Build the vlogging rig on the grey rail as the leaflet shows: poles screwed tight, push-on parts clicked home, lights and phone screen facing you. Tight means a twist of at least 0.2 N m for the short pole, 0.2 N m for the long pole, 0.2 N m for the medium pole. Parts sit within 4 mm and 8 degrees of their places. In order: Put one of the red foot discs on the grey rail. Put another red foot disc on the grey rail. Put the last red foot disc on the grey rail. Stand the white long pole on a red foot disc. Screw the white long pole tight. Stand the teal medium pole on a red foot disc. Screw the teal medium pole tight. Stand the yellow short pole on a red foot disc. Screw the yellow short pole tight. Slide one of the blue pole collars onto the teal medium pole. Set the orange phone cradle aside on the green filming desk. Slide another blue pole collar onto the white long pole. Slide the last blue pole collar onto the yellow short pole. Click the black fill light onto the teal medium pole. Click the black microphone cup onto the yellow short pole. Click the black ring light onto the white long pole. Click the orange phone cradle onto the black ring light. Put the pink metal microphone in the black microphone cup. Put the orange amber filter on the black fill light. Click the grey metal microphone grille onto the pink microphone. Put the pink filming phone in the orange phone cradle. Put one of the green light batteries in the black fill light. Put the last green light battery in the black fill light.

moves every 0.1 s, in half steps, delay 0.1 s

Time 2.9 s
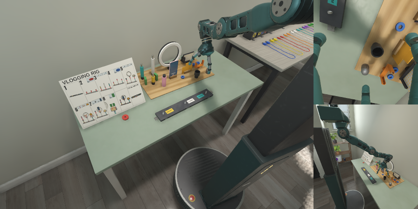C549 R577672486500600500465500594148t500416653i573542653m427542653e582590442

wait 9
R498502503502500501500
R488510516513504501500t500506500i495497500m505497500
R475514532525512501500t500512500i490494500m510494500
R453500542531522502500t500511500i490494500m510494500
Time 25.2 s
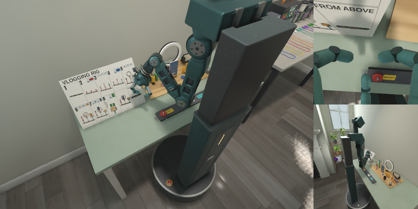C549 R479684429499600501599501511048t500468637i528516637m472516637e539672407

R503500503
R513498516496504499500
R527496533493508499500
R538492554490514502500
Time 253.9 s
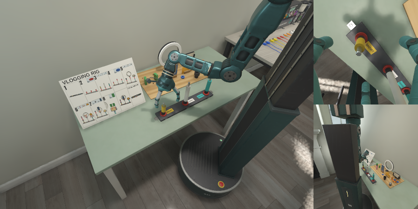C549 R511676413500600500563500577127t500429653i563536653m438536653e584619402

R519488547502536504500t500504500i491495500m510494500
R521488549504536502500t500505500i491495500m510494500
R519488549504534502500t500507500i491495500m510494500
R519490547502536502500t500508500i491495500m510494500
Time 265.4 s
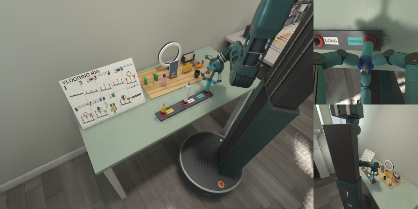C549 R584679454489599498599511501026t500478636i518510637m481511636e592620391

Rt500495500i506503500m495503500
Rt500495500
hold
hold
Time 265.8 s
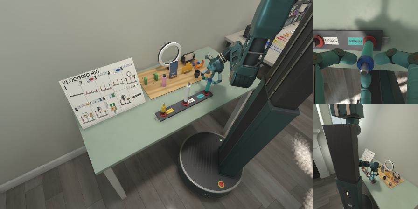C549 R584679454489599498599511501036t500474636i522513637m477513636e592620391

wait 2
R500498500
R500482500
R500464500
R500458500
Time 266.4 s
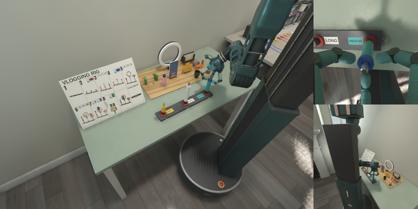C549 R584678454489599498599511501039t500472636i524514637m476514636e592620391

R500462500
R500478500
hold
hold
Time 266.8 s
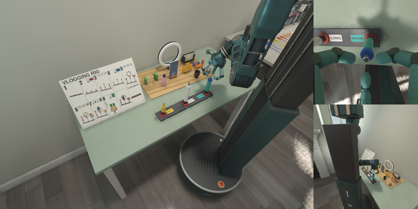C549 R584670454489599498599511501039t500472636i524514637m476514636e592620391

Rt500499501i501500500
Rt500493506i506503505m494503506
Rt500480514i521512515m479512515
Rt500461516i533519516m467519516
Rt500454510i538522510m462522510
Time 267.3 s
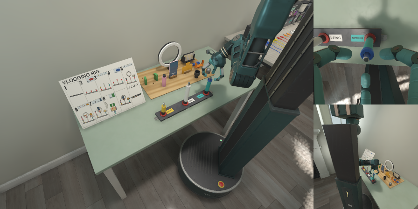C549 R584670454489599498599511501067t500459647i536521648m463521648e592620391

Rt500466503i530517502m470517502
Rt500482498
hold
Ri502501499
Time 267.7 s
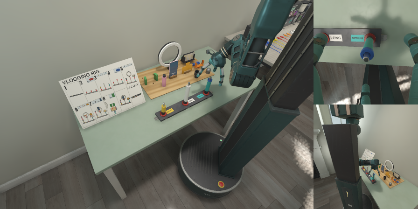C549 R584670454489599498599511501148t500417653i572541653m428541653e592620391

hold
Rt500499500
R498500504502494498500t500508500i497498500m503498500
R499506512508482495500t500513500i492495500m508495500
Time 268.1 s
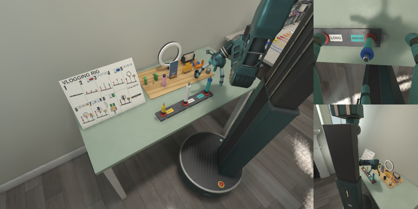C549 R584670454490599498599511501148t500416652i573542652m428542653e592620391

R498512524516466493500i490494500m510495500
R494516536521452489500t500508500i490495500m509495500
R489518541525442486500t500505500i491495500m509495500
R481518539527434488500t500505500i496498500m507496500
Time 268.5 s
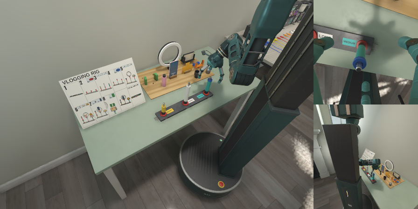C549 R584673460496600508595501531124t500430653i561535653m439535653e594620395

R468516532527432488500t500505500i496498500m503498500
R453514523525432490500t500502500i497498500m502499500
R443512514522430493500t500499500i494497500m504497500
R436512506520430495500t500497500i500500499m499500500
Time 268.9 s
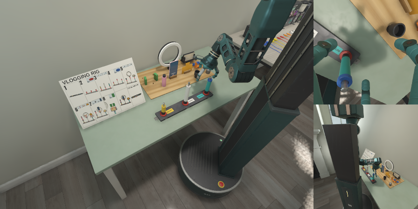C549 R575677467495597526567484573113t500435653i556532653m444532653e594620399

R432512503518430497500t500501500i500500499m499500500
R432510501518430499500t500508500i492495500m508496500
R432508499516428499500t500502499i500500501m499500499
R432506497516428499500t500501500m500500499
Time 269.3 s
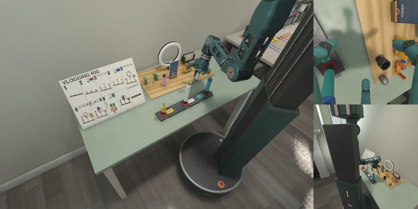C549 R560679468482593533520471594104t500438653i551530652m448530653e593620401

R433502495514428499500t500498500i504502500
R433500495514428499500m499501500
R433496495516428497500
R431492495514428497500
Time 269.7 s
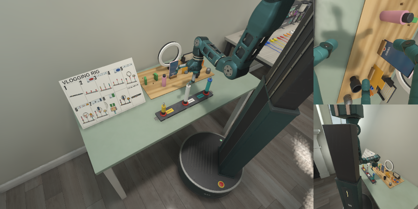C549 R545680466466589529468460586110t500436653i554531653m446531652e590620406

R433490493512428497500
R437488486512428497500
R439488480512428497500
R442488476512428495500
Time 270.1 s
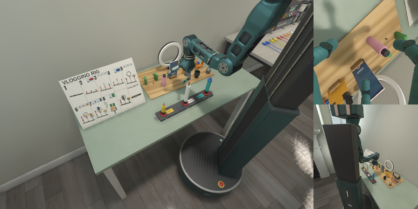C549 R530677464455588515428454552110t500436653i554531653m445532652e584618411

R446488470510428493500
R448488467510428493500
R448486467510428493500
R448482465510426493500
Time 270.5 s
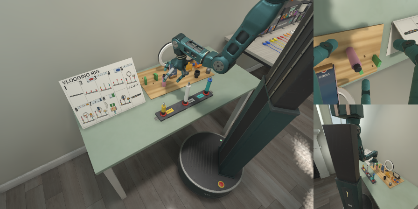C549 R518675457456590497410456502110t500436653i554531653m445532652e577617414

R447478463510426493500
R449476463509428491500
R451472461507430489500
R453468461509428489500
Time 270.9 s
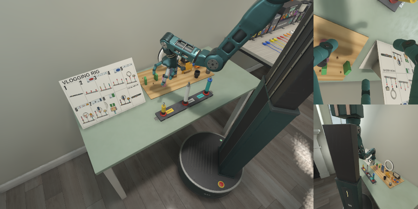C549 R507670448468593482421464451110t500436653i554531653m445532652e569614415

R453466459509428487500
R455462457509430485500
R455458457511430485500
R457458457513430485500
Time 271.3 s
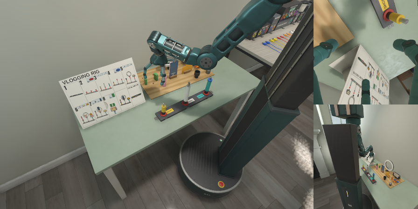C549 R497662439490597478456475414110t500436653i554531653m445532652e558610413

R459458455513430483500
R461456455513434483500
R465460460511442485500
R476470468509454489500
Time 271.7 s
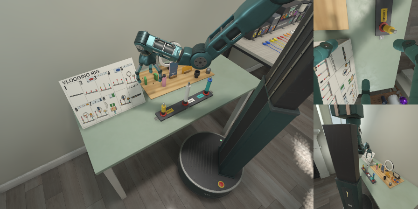C549 R489653430512599488502488401110t500436653i554531653m445532652e548606408

R485480479506470494500
R493490490502486496500
hold
hold
